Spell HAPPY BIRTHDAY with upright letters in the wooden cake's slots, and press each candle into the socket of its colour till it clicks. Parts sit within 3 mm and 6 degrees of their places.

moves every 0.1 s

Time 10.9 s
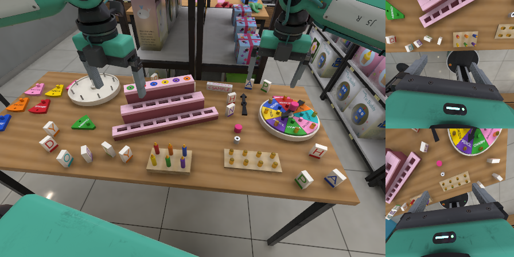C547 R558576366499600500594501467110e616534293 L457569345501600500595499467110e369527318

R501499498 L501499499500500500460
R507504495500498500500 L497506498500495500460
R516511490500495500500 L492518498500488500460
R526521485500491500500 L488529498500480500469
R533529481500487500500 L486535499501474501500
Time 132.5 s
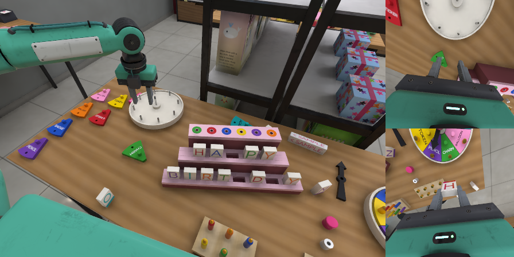C547 R629588250501600500581500441037e643559159 L461603374500600500600501492042e378542332

R459475529500493501500
R457479530500493501500
R456482531500493500500
R455485532500493500500
R455489532500493501500e513483569
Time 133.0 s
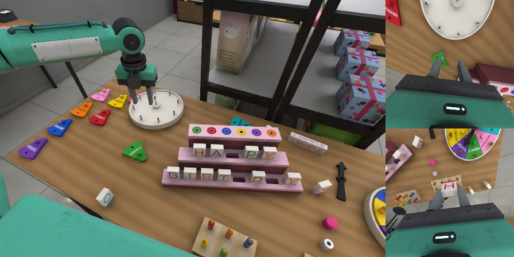C547 R606578267500600500588499452037e657552191 L461603374499600500600501492042e378542332

R454492532500493501500e507479570
R454494532500493500500
R454497532501493500500
R454500533501493501500
R454503532501493501500
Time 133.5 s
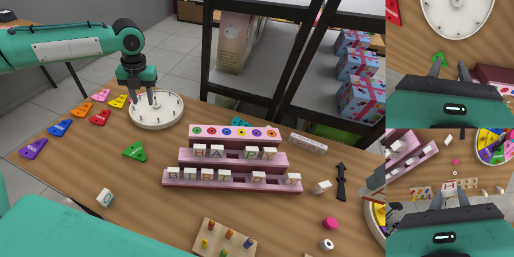C547 R582577286500600500593500464037e657543230 L461603374500600500600501492042e378542331

R455506532500493500500e480490566
R455509532500493500500e476493563
R456511532501493500500e473495558
R457515531501493501500
R458519530501493501500
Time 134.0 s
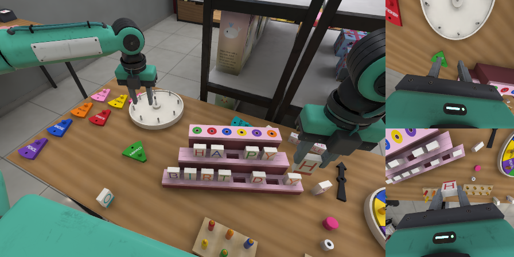C547 R559583303500600499597500477037e644539264 L461603374500600500600500492042e378542331

R460524529501493501500
R462529528501493500500
R467535525501493500500e471515534
R471540521501493500500
R479546515501495501500
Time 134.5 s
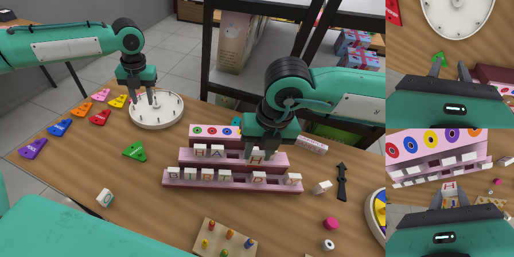C547 R540601317501600500599499489037e628547285 L461603374500600500600500492042e379542331

R487549510501496501500
R495545505
R500536501
R502525499
R502516499500500500500
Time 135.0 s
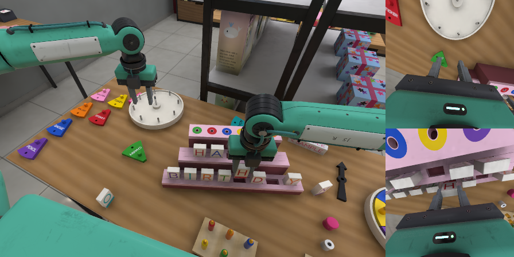C547 R537620320500600500600500492037e625559289 L461603374500600500600500492042e378542331

R501510499
R501505499
R501502498
hold
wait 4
R502500499
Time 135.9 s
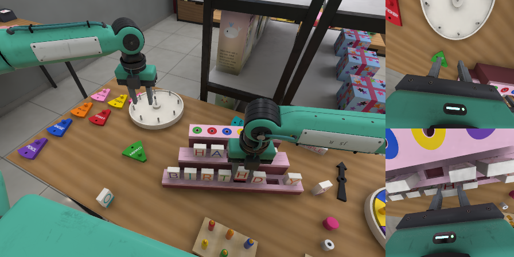C547 R537624320500600500600500492037e625561289 L461603374500600500600500492042e378542331

hold
hold
hold
R500499498
hold
hold
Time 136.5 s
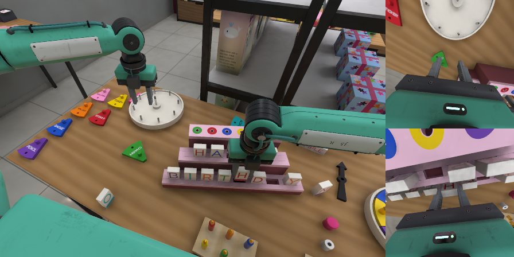C547 R538624319500600500600500492037e625561289 L461603374500600500600500492042e378542331

hold
R501500499
R500502498
R500504498
R500505498
R501507499
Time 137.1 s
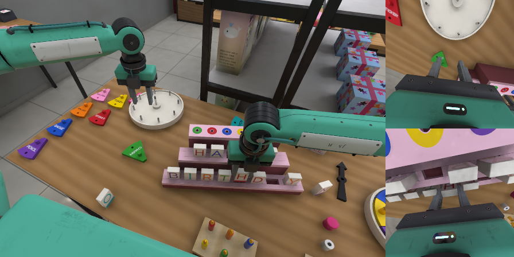C547 R538626319500600500600500492037e625562289 L461603374500600500600500492042e378542331

R501509499
R501508499
R500506499
R500504499
hold
hold
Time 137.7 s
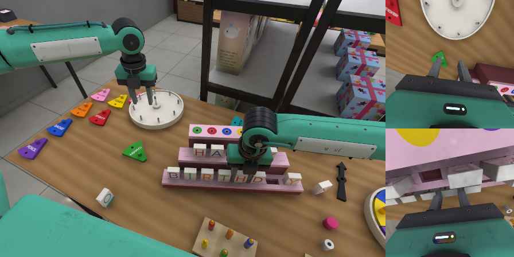C547 R538629319500600500600500492037e625564289 L461603374500600500600500492042e378542331

R501499499
hold
hold
hold
R500499499500500500510
R500499499500500500505
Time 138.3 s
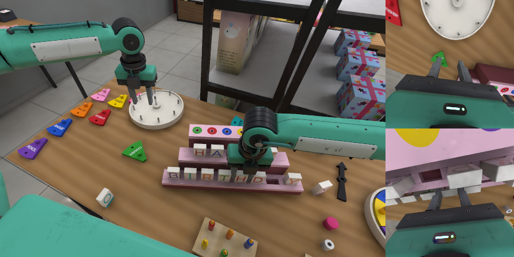C547 R538629319500600500600500492046e625564289 L461603374500600500600500492042e378542331

hold
R500500499
L500499498
R501492498 L498498490500497500500
R501483498 L495498480500492500500
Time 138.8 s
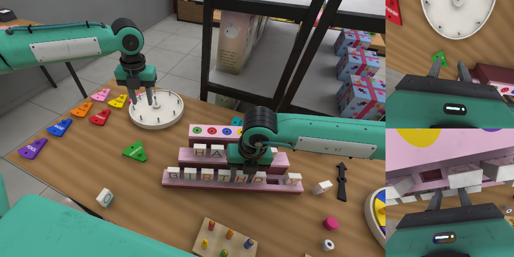C547 R538628319500600500600500492042e625564288 L460603372500600500600500494042e377542330

R505477496 L491498468500487500500
R510476494 L488498460500484500500
R521475490 L490498464500486500500
R533474486 L493498474500490500500
R540475483 L498499485500495500500
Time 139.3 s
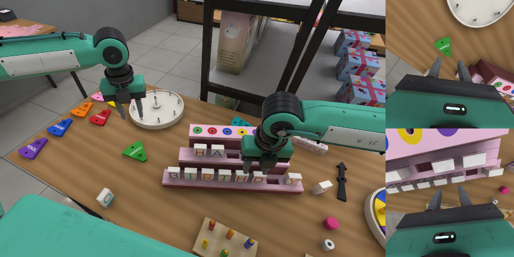C547 R547615315500600500600500492042e633557281 L455602356500600500598500518042e369544322

R542475482500501500500 L500499494
R540477482
R538479482
R531483485e519490468
R522487489
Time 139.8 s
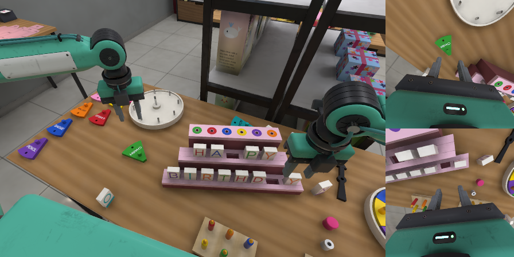C547 R566604306500600500600500491042e647551261 L454602355500600500598500519042e367545321

R512493494
R505498498
hold
hold
hold
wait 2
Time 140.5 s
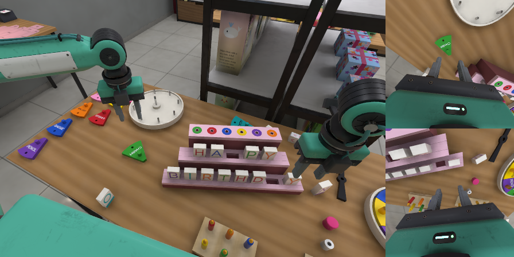C547 R570602305500600500600500491042e649550257 L454602355500600500598500519042e368545321

R500499499 L501499499
hold
hold
hold
B494502492
B481506477
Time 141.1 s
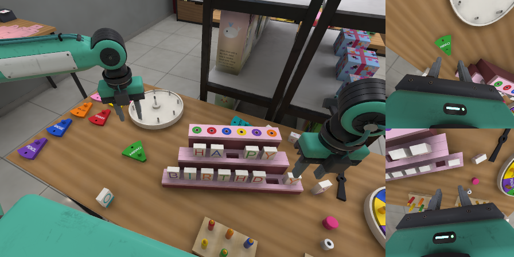C547 R569602305500600500600500491042e649550256 L454602355500600500598500519042e367545321

B466512459
B455516446
B450518440
B450518440
B457515448
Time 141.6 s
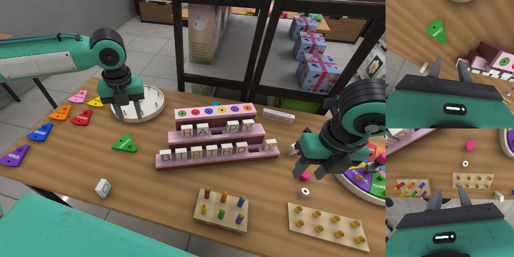C547 R569602305500600501600500491042e649550258 L454601355500600501598500519042e368545323

B468511460
B483506479
hold
hold
hold
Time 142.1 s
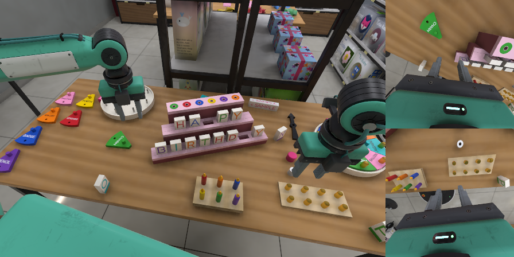C547 R570602305500600500600500491042e649550257 L455602356500600500598500519042e368545322

hold
hold
hold
hold
hold
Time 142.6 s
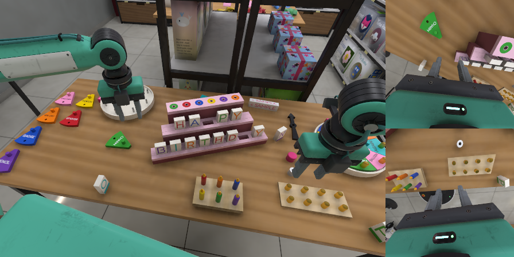C547 R570602305500600500600500491042e649550257 L454602355500600500598500519042e368545322

hold
R502500498500501500512
R511503494500506500500
R523507489500512500500
R536511484500520500500
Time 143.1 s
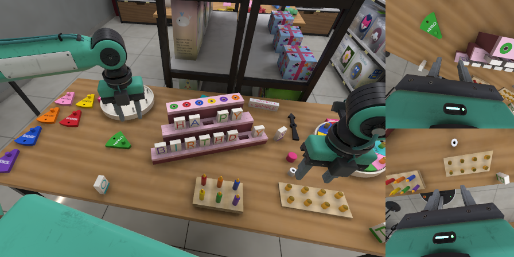C547 R575604303500600500598500482054e652551251 L454602355500600500598500519042e368545321

R545514480500526500500
R548516478500530500500
R548517478501531500500
R547517479500530499500
R547516480500530499500
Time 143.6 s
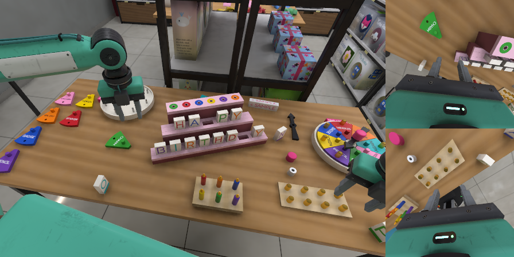C547 R599613292500600500575500434054e659556221 L454602355500600500598500519042e368545322

R547517480500530500500
R546518480500530500500
R544518481500529499500
R540518483500525499500
R529516487500517500500
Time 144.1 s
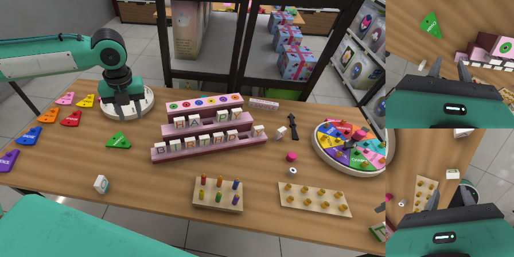C547 R623623281500600500530500405054e657558195 L454602355500600500598500519042e368545322

R517513491500508500500
R508510496500503499500
R502507499
R499504500
hold
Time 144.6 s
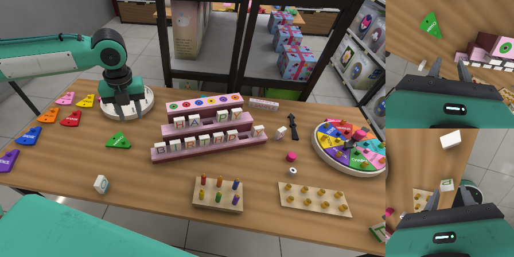C547 R628628279500600500522500402054e657558192 L454602355500600500598500519042e368545322

R499500499
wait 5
R499499499
hold
R499499500
hold
hold
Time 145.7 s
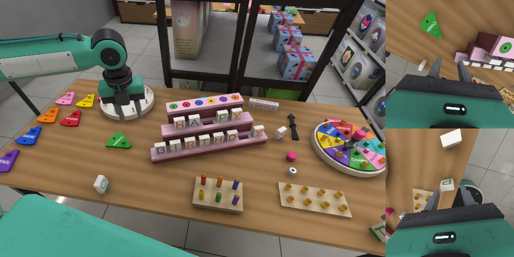C547 R628628279500600500522500403054e657558192 L454602355500600500598500519042e368545322

R499503502500501500500
R499507505500502500500
R499510504
R499510502
R499510500
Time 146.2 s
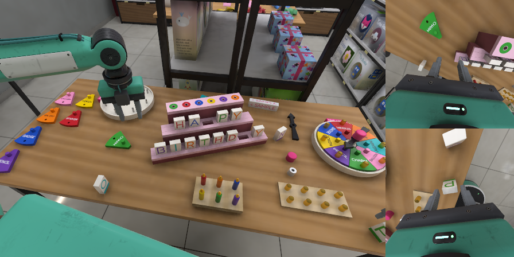C547 R628632281500600500521500402054e657559195 L454602355500600500598500519042e368545322

R500509499
R500505499
hold
hold
R499499499501500500474
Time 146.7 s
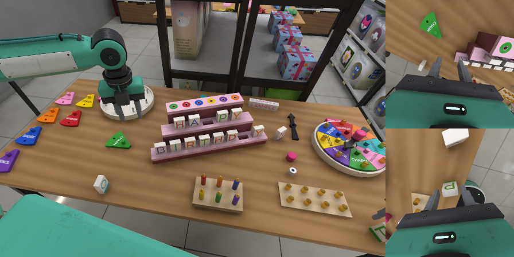C547 R628635281500600500521500402054e658559196 L454602355500600500598500519042e368545322

hold
hold
hold
R500497499
R499487499
R497474501500499500500
